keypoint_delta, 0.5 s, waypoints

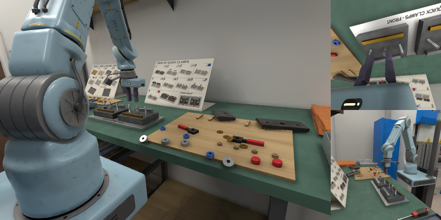R -161 150 738, -1 100 1, -83 -1 56, 29. Base. Camera 267, -2 28 96, 100 6 0

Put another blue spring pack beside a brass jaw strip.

R611514406501500499501500498 B500500500
